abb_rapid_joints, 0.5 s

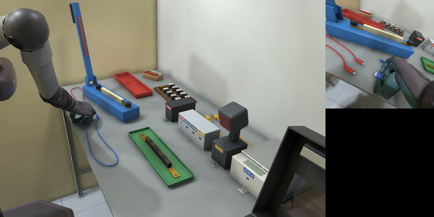R joints 60 79 33 132 -14 -37 -41, 371 20 1, -2 31 -95, 100 7 0, 6, tips 17 28 106, 17 65 108, 5 33 87, -10 40 66, -22 39 60. Torso joints 770. Base. Camera 239 -1046 583, 39 80 -46, 90 -43 0
MoveAbsJ [59.8,78.5,32.6,131.8,-14.0,-36.5,-40.6], vmax, fine, tool0;
g_MoveTo 6.1;
Set_thumb [17.5,28.1,106.3];
Set_index [17.4,65.5,108.0];
Set_middle [5.4,33.0,86.6];
Set_ring [-9.9,40.2,66.3];
Set_little [-21.7,39.2,60.0];
Set_torso [770.3];
Set_base [0.0,0.0,0.0];

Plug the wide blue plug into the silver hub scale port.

MoveAbsJ [59.4,79.2,32.5,130.9,-14.1,-36.4,-40.5], vmax, fine, tool0;
g_MoveTo 6.9;
Set_thumb [18.0,27.9,106.0];
Set_index [16.9,65.2,107.1];
Set_middle [5.4,36.1,93.4];
Set_ring [-10.0,41.0,66.0];
Set_little [-21.5,39.2,60.1];
Set_base [-0.2,-0.1,0.0];
